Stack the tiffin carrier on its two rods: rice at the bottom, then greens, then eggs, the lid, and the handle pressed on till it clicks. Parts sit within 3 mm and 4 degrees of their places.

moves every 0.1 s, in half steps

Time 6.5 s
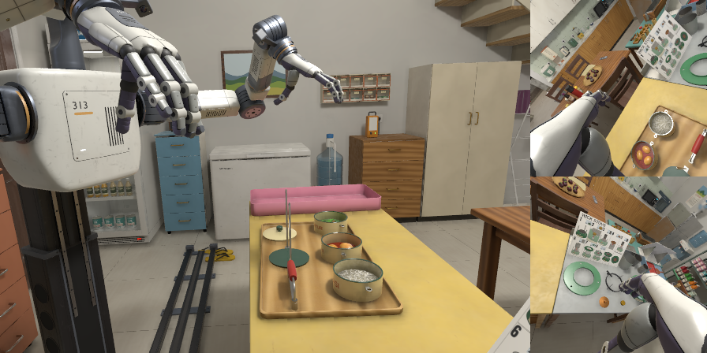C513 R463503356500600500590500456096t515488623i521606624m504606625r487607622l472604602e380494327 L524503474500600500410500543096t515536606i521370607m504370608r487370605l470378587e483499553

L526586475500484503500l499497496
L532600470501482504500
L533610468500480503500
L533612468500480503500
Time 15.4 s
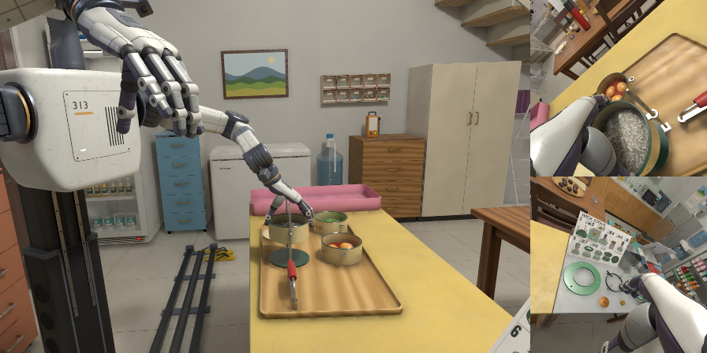C513 R464503356500600500590500456096t515488623i521606624m504606625r487607622l472604602e380494327 L511593493489599500401489497096t516515621i521384616m504383620r487386618l472392600e466521570

L499580498
L500556500
L498538501
L500518500t496459502
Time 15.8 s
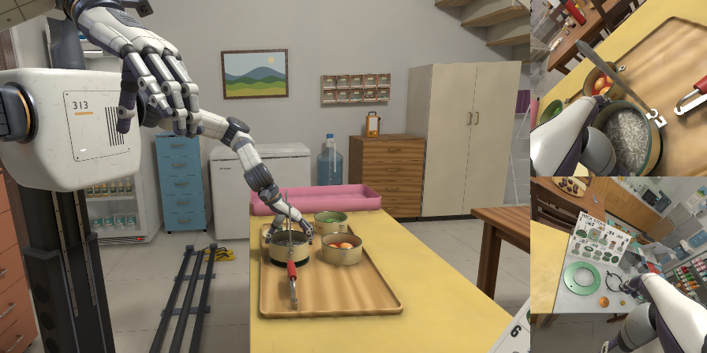C513 R464503356500600500590500456096t515488623i521606624m504606625r487607622l472604602e380494327 L511606493489599500401489497096t516515621i521384616m504383620r487386618l472392600e466527567

L499512498
hold
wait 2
L500500500t497479504i499510504m501510503r501507503
Lt499500500i500500501m500500501r500500501l500500501
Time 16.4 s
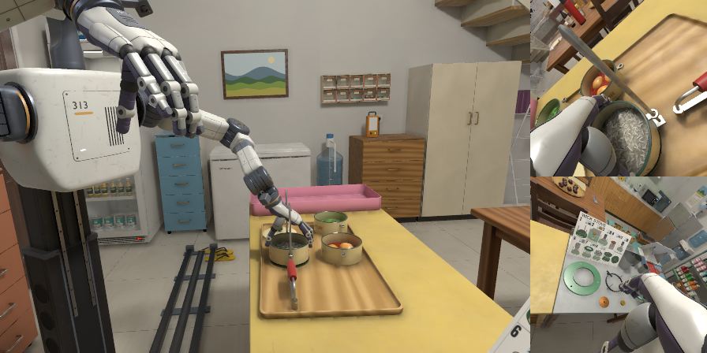C513 R464503356500600500590500456096t515488623i521606624m504606625r487607622l472604602e380494327 L511607493489599500401489497096t516515621i521384616m504383620r487386618l472392600e466528567

L500498500t500502499i500498499m500498499r500498499l500498498
L498496501t500504498i500496497m500496497r500496497l500496497
L498494501t500508495i500491492m500490491r500488490l499486488
L501490502t502518486i500489491m500489489r500486487l498486487
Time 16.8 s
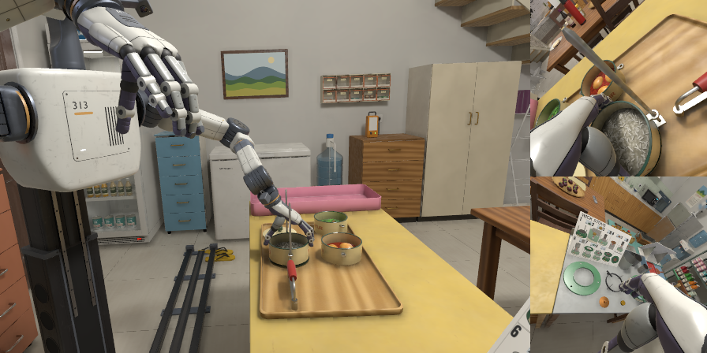C513 R464503356500600500590500456096t515488623i521606624m504606625r487607622l472604602e380494327 L511607493489599500401489497096t516521619i521379613m504378617r487381615l472386595e466527567

L500474500t500516487i500492494m500491491r500489490
L500456500t498509492r500494494
L500428500t498502497r500498498l499497496
L501406502
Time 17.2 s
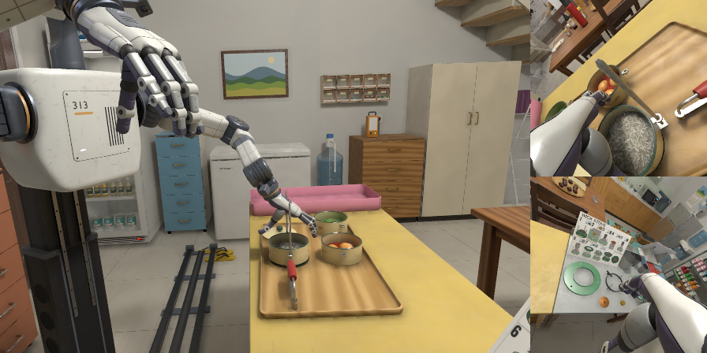C513 R464503356500600500590500456096t515488623i521606624m504606625r487607622l472604602e380494327 L511599493489599500401489497096t516536607i521371607m504369608r487369604l470376585e466524569

L505388506
L512382514e496446522
L528390532l500499499e488444526
L542404551e479442531
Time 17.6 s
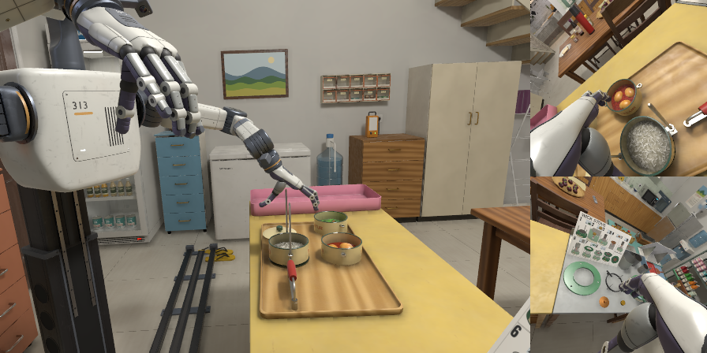C513 R463503356500600500590500456096t515488623i521606624m504606625r487607622l472604602e380494327 L513578495489599500401489497096t516536606i521371607m504369608r487369604l470376584e465515573

L558426572e469452535
L567448585498498501500e468460530
L572472594
L576488596500498500500
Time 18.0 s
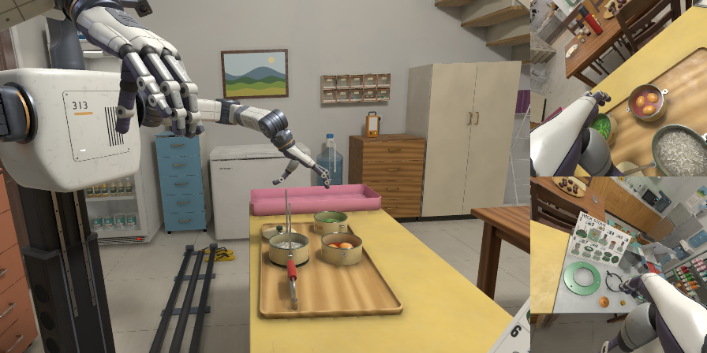C513 R463503356500600500590500456096t515488623i521606624m504606625r487607622l472604602e380494327 L525566511488599499401488496096t516536606i521371607m504369608r487369604l469375584e459506579

L577508597
L576522596
L573536593502498499500
L569548588
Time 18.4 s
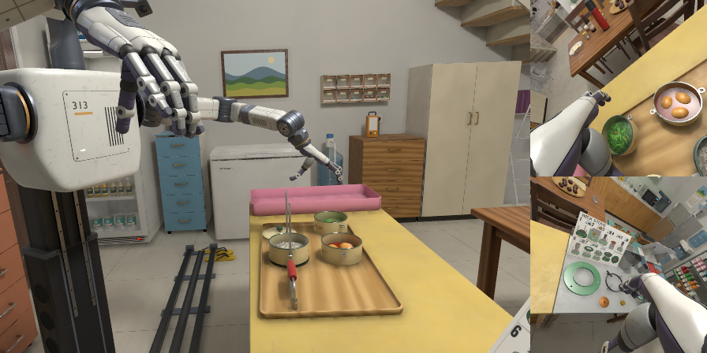C513 R464503356500600500590500456096t515488623i521606624m504606625r487607622l472604602e380494327 L539569529488599499401488495096t516536606i521371607m504369608r487369604l469375584e457505581

L564564582
L557578575
L547590560
L537598545
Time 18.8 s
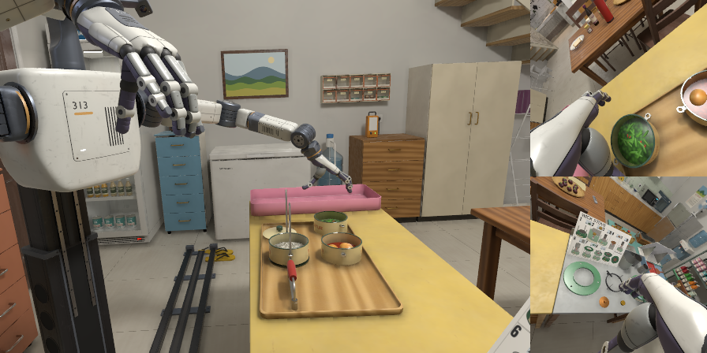C513 R464503356500600500590500456096t515488623i521606624m504606625r487607622l472604602e380494327 L551583544488599500401488495096t516536606i521371607m504369608r487369604l469375584e460510578

L521594527
L509584511
L501564502e512520484
L499546498
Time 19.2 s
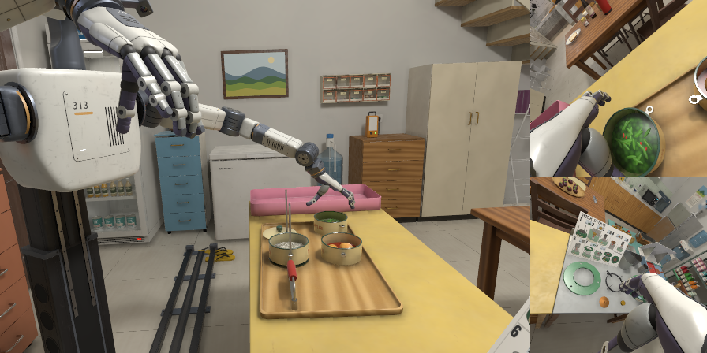C513 R464503356500600500590500456096t515488623i521606624m504606625r487607622l472604602e380494327 L554599547488599500401488495096t516536606i521371607m504369608r487369604l469375584e463517574

L500522500
hold
hold
L500500500
hold
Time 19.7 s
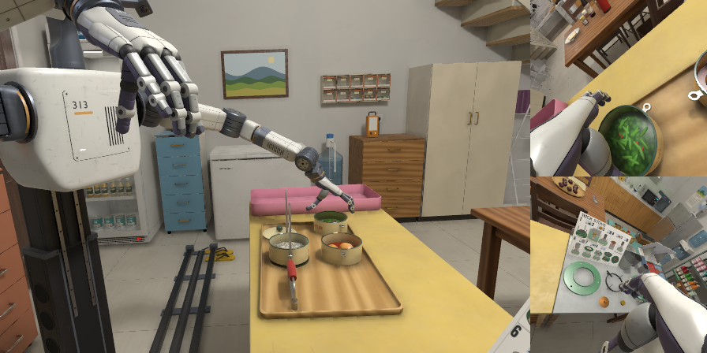C513 R464503356500600500590500456096t515488623i521606624m504606625r487607622l472604602e380494327 L554602547489599500401489495096t516536606i521371607m504369608r487369604l469375584e464517573

L500512500t500495505i500505504m500505505r500505505l501504505
L500530497499500498500
L500542497i500504504m500505505l501505505
L502538499t500497502i500503503m500506504r500505504l501505505
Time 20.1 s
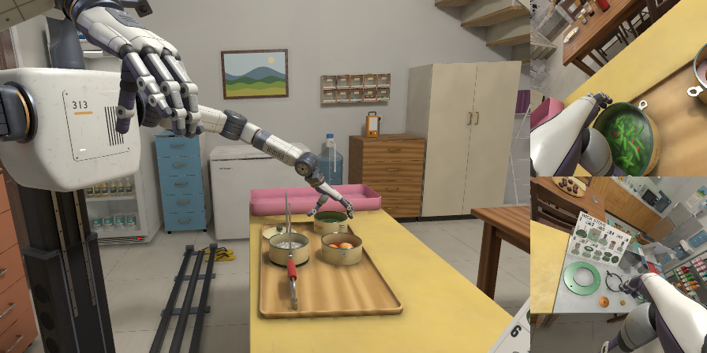C513 R464503356500600500590500456096t515488623i521606624m504606625r487607622l472604602e380494327 L554608547489599499401489495096t515532611i521375611m504374613r487374609l471380589e465520572

L500524500t500498502i500504503m500506504r500505504l501504504
Lt500497502i500505504m500506504r500505504l501502502
Li500505504m500505504r500505504l501503503
L500500500t499497501i500504503m500505503r500505504l500504503
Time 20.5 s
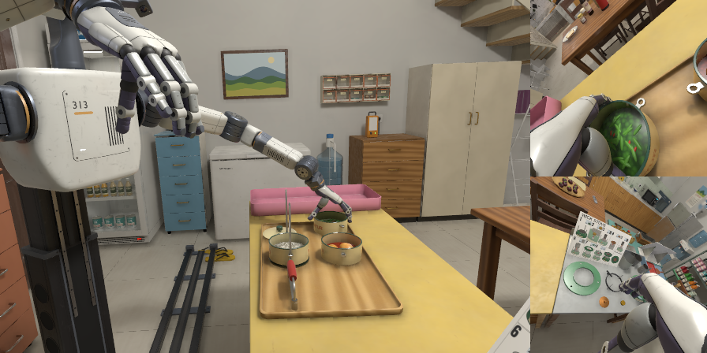C513 R463503356500600500590500456096t515488623i521606624m504606625r487607622l472604602e380494327 L554610547490599499401490495096t516528613i521380615m504381618r487381614l472384593e465521571

Lt500497502i500500499m500505504r500505504l500504503
Li500499499m500505504r500506504l500504503
Lt500499501m501500500r500506504l500504504
Lt500499500i500498499r500507503l500506505
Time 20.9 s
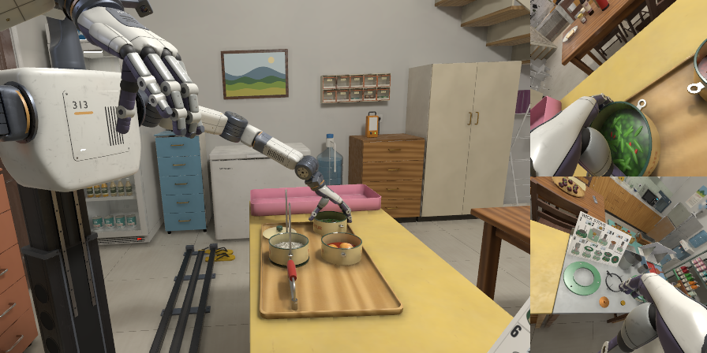C513 R464503356500600500590500456096t515488623i521606624m504606625r487607622l472604602e380494327 L554610547490599499401490495096t515526615i521379615m504384620r487387619l472389597e465521571

Lt500497502r500507503
Lt500496502m500499499r500501500l500504503
Lt500496502r500498498l500503502
Lt500485505i499508504m500505501r500497498l500496497
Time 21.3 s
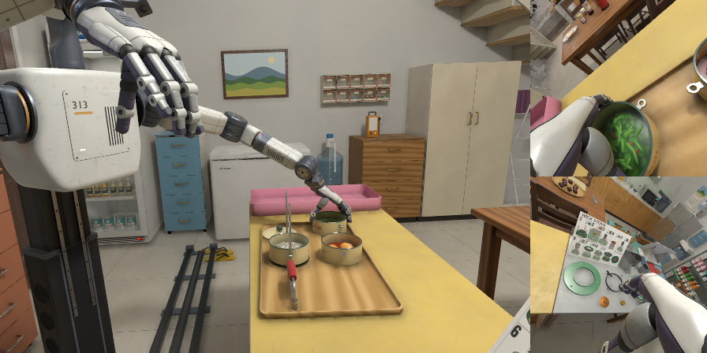C513 R463503356500600500590500456096t515488623i521606624m504606625r487607622l472604602e380494327 L554610547490599499401490495096t516522617i521378614m504383619r487388618l472394601e465521571

Lt501468508i499517507m500511503
Lt502453507i499524508m500515503r501506502
Lm500516503r501509503
Lt501455504i499521507m500519504l500501501
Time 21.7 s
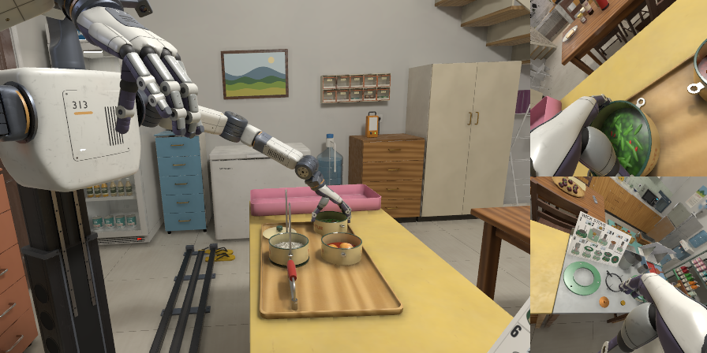C513 R464503356500600500590500456096t515488623i521606624m504606625r487607622l472604602e380494327 L554610547489599499401489495096t517516620i521385617m504384619r487387618l472389598e465521571

Lr501509503
L499500498t499455504
L500484500
L500464500
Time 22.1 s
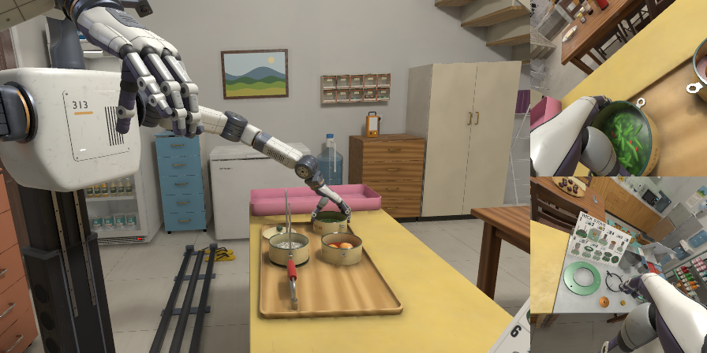C513 R464503356500600500590500456096t515488623i521606624m504606625r487607622l472604602e380494327 L554609547489599499401489495096t517517620i521385617m504384620r487388618l472391599e465521571

L502428499
L495400494
L487380482499504498500t497455503i500521506m501518503r501509503
L475376471500506500500
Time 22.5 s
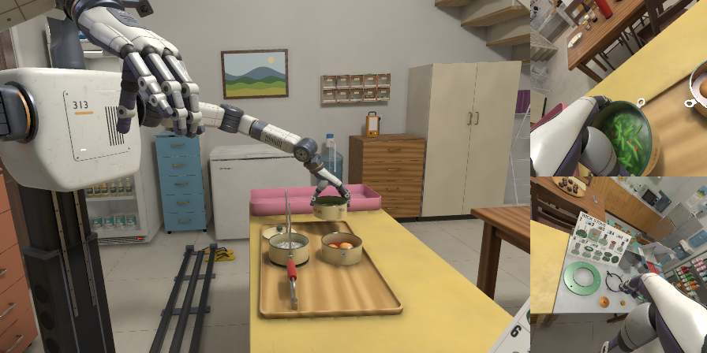C513 R464503356500600500590500456096t515488623i521606624m504606625r487607622l472604602e380494327 L552590545490599499401490496096t517516620i521385617m504384620r487387618l472391599e462513576

L466382458500510500500
L460390448500512500500
L452398439500514500500t497456503m502519503r501511503
L445404431500514500500
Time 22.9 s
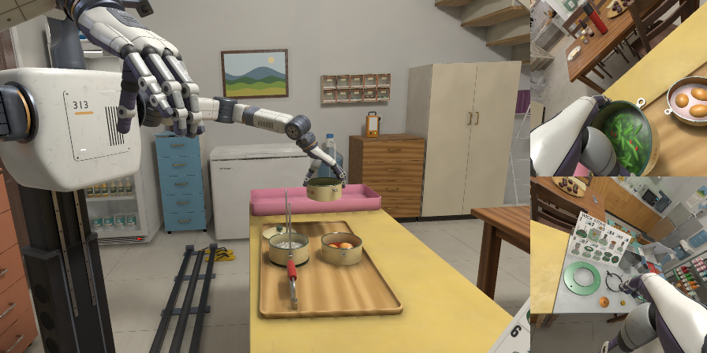C513 R464503356500600500590500456096t515488623i521606624m504606625r487607622l472604602e380494327 L544570535490600500401490504096t517516621i521384617m504384620r487387618l472391599e457505581

L440412425498516501500
L439420421498518501500
L436426418498518501500t496456503
L433432415500518500500
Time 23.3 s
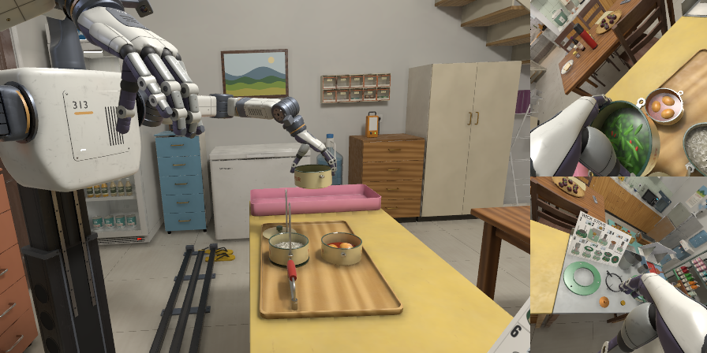C513 R464503356500600500590500456096t515488623i521606624m504606625r487607622l472604602e380494327 L532555520490600501402490515096t517516621i522385617m504384620r487387618l472391599e454502583

L429440410500520500500
L428450409500520500500
L427466407500520503500
L431482412498520501500t495457503m501520503r501512503
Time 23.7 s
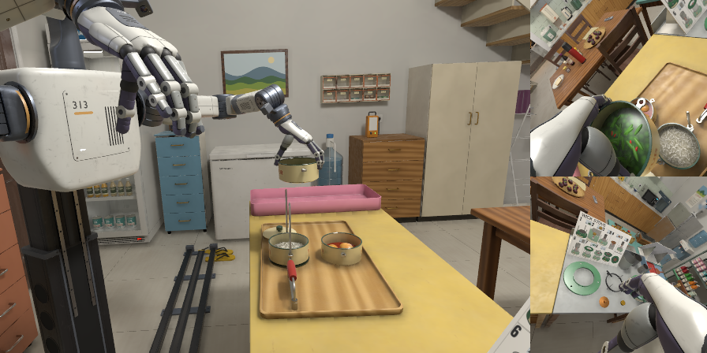C513 R464503356500600500590500456096t515488623i521606624m504606625r487607622l472604602e380494327 L518547503490599503404490527096t516516621i522385617m504384620r487387618l472391599e457503581

L443506425498518501500
L458524446500512500500e521512484
L475532469500506500500
L488528486
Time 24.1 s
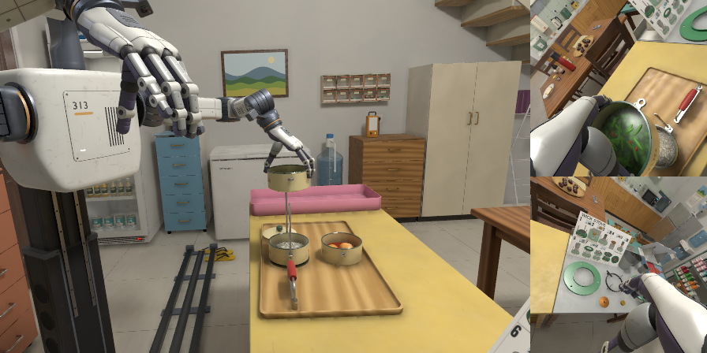C513 R464503356500600500590500456096t515488623i521606624m504606625r487607622l472604602e380494327 L511551494491600503407490534096t515516621i522385617m504384620r487387618l472391599e461505578

L495516497
hold
hold
hold
L500518500500502503500
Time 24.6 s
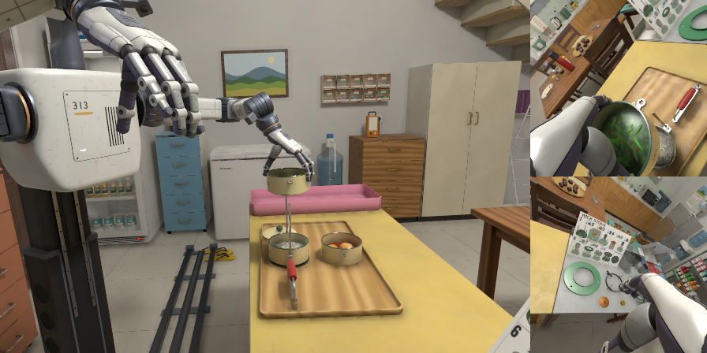C513 R464503356500600500590500456096t515488623i521606624m504606625r487607622l472604602e380494327 L511553493491600503407490535096t515516621i522385617m504384620r487387618l472391599e460506578

L499538498500504506500
L497554500t497458503i498520506m502520503r501513504
L499552498501502502500
L498546501
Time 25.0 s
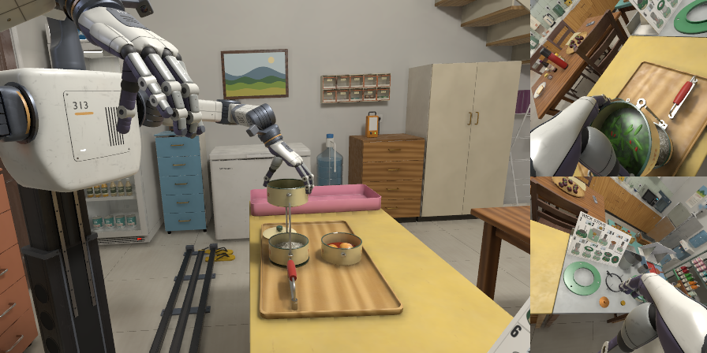C513 R464503356500600500590500456096t515488623i521606624m504606625r487607622l472604602e380494327 L510563493488599504408487536096t515516621i521385617m504384620r487387618l472391599e461507578

L498536501
L500526500
L499526498
L499536498t497459503r502514504
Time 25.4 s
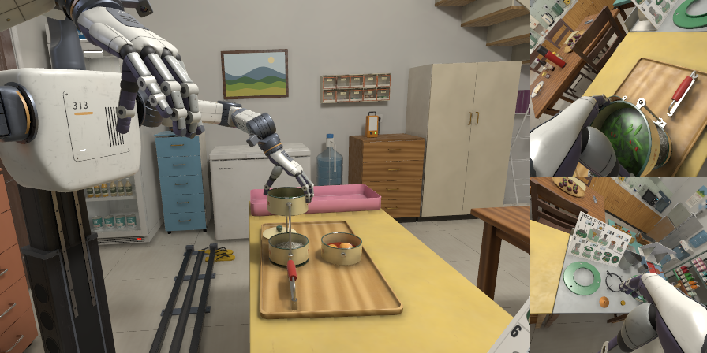C513 R464503356500600500590500456096t515488623i521606624m504606625r487607622l472604602e380494327 L510569493488599504408487536096t515516621i521385617m504384620r487387618l472391599e461509577

L498552501
L500572500
L500584500
L500582500
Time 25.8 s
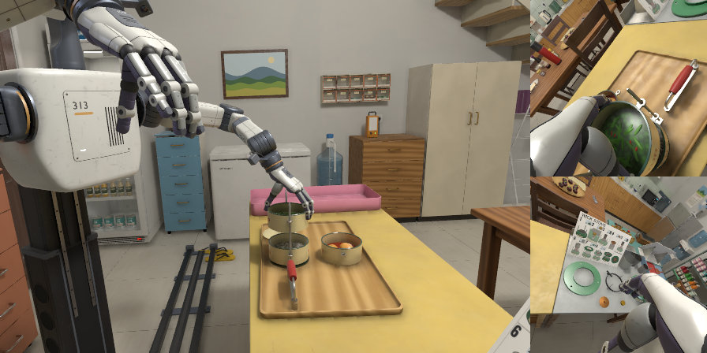C513 R464503356500600500590500456096t515488623i521606624m504606625r487607622l472604602e380494327 L510584493488599504408487536096t515516621i521385617m505384620r487387618l472391599e462513576

L498570501
L498550501
L499532498t497460504r501515504
L499518498
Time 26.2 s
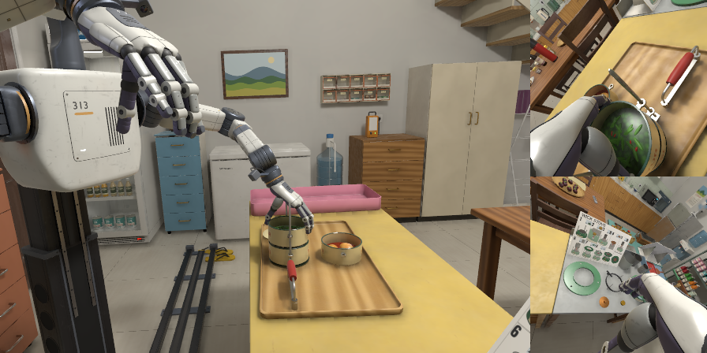C513 R464503356500600500590500456096t515488623i521606624m504606625r487607622l472604602e380494327 L510593493488599504408487536096t515517621i521385617m505384620r487387618l472391599e462517574

L499510498
L500504500
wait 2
L498502501t498480504i499509503m501510502r501507502
L498500501t500499500i500500501m500499500r500499500
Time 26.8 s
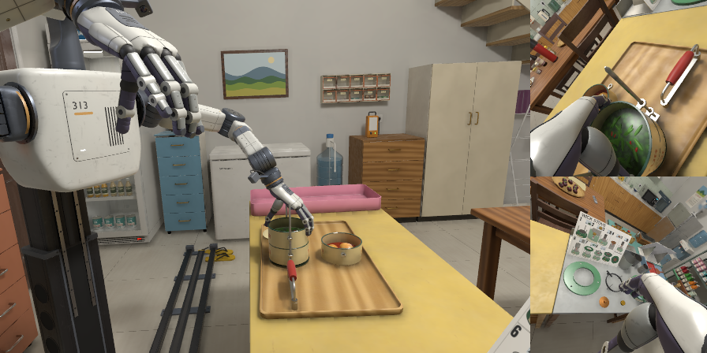C513 R464503356500600500590500456096t515488623i521606624m504606625r487607622l472604602e380494327 L510594493489599504408488536096t515518620i521385617m504384620r487388619l472391599e462518574

L498498501t500502499i500498499m500498499r500498499l500498498
L500496500t500504498i500496497m500496497r500496497l500496497
L500494500t499509495i500491492m500492492r500491493l500489490
L503490500t500518485i499488490m500488488r501487490l498486486
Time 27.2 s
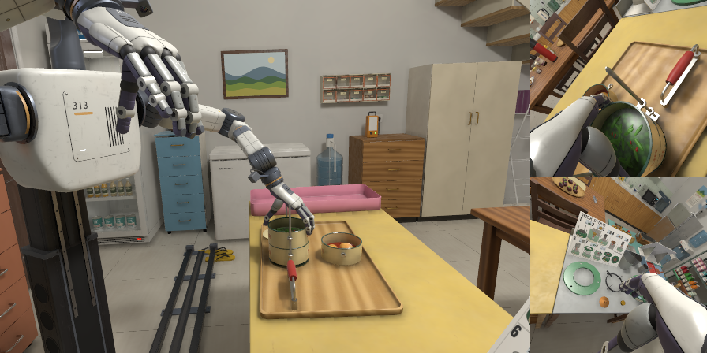C513 R464503356500600500590500456096t515488623i521606624m504606625r487607622l472604602e380494327 L510594493488599504408488536096t516522618i522380614m504380617r487383615l472387596e462518574

L517486501t500515487i500491493m500490491r501490492
L537482500t499508492r500491492
L564474500500498500500t501504495i500499500l499496496e518494487
L588468500r500497497l499496496
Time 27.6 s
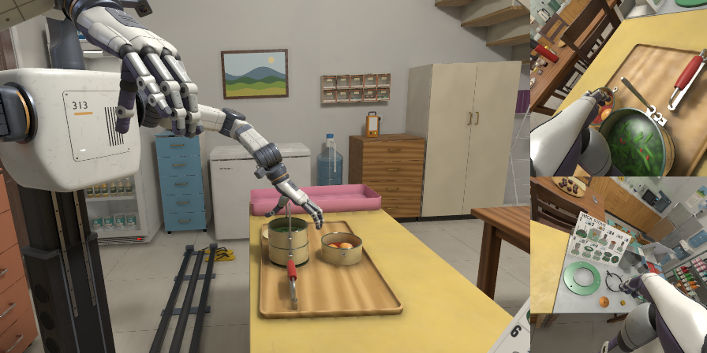C513 R463503356500600500590500456096t515488623i521606624m504606625r487607622l472604602e380494327 L516591494488599504408487536096t515536606i521371607m504370608r487370605l470378587e464517573

L606464500499498498500l499497496
L613466502500498497500
L616474502
L615488501500498497500
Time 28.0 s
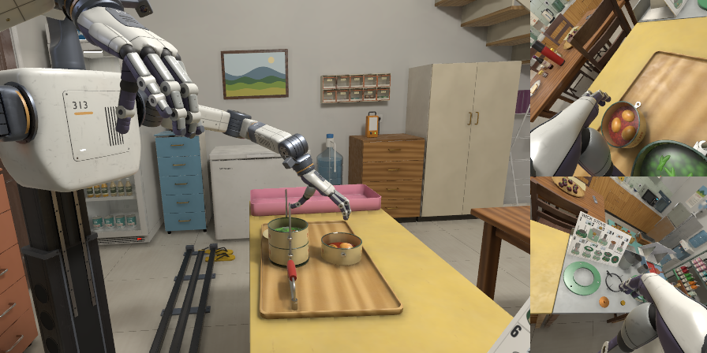C513 R464503356500600500590500456096t515488623i521606624m504606625r487607622l472604602e380494327 L538584494489599504407488535096t515536606i521371607m504370608r488369604l470377586e470519566

L591524500
L562560501500498497500
L530580501
L511580501
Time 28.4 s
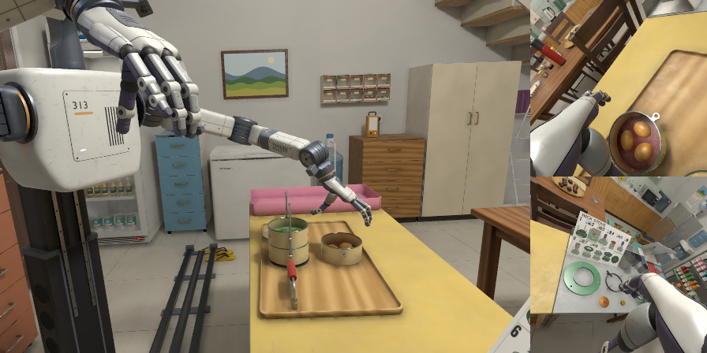C513 R464503356500600500590500456096t515488623i521606624m504606625r487607622l472604602e380494327 L551593494489599503407489534096t515536606i521371607m504370608r488369604l470377586e475525557

L500564500
L498546501
L498524501
hold
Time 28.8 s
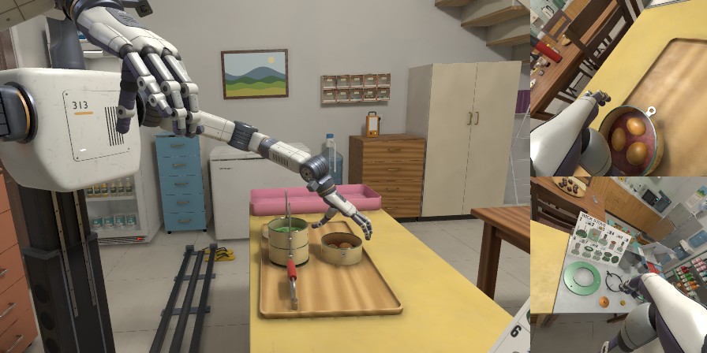C513 R464503356500600500590500456096t515488623i521606624m504606625r487607622l472604602e380494327 L551602494490599503407489534096t515536606i521371607m504370608r488369604l470377586e475529555

hold
hold
L499516498t500496505i500504504m500505505r500505505l502505506e503502495
L500534497e504508489
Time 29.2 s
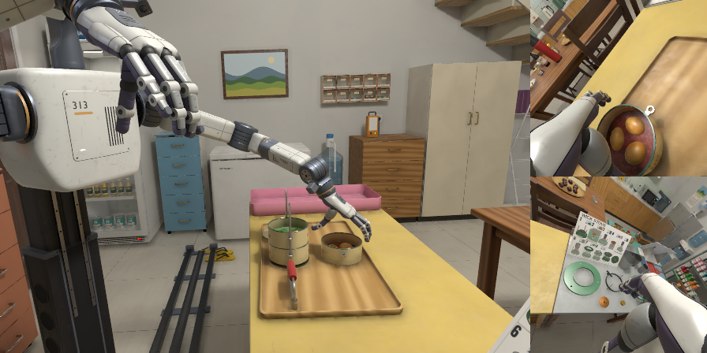C513 R463503356500600500590500456096t515488623i521606624m504606625r487607622l472604602e380494327 L551604494490599504407489534096t515534608i521372609m504372610r488372607l471379589e475529555

L500540497i500505504l501505506
L500532500t500497503i500506504m500505504r500505504l501505505
L500516500t500497502i500505504m500505504r500505504l500505505
Lt500496503i500504504m500505504r500505504l500505504
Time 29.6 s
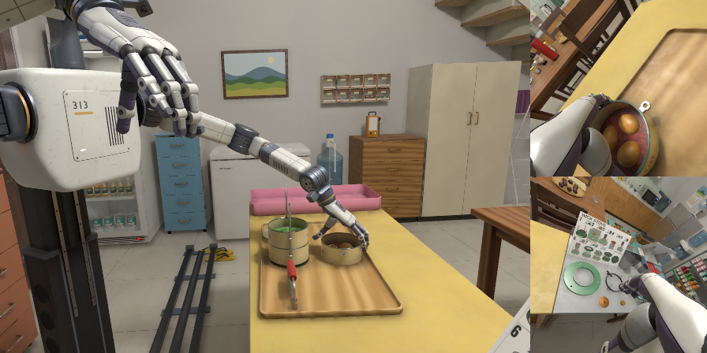C513 R464503356500600500590500456096t515488623i521606624m504606625r487607622l472604602e380494327 L551609494490599504407489534096t515530612i521378614m504378615r488378612l472386595e475531553

Lt500496502i500502502m500505504r500505504l500505504
Lt500497502i500499499m500505504r500505504l500505503
Lt500497501m500505503r500505504l500505504
Lt500498501m500506503r500506504l500505503
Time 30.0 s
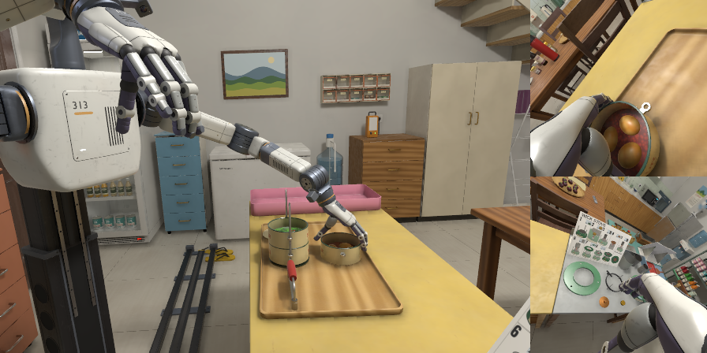C513 R464503356500600500590500456096t515488623i521606624m504606625r487607622l472604602e380494327 L551609493490599503406490534096t515526615i521378614m504383619r488384617l472392600e475531553

Lt500498502m500501500r500507504l500505503
Lt500496503r500507503l500504503
Lt500496503r500506503
Lt500495503r500501500
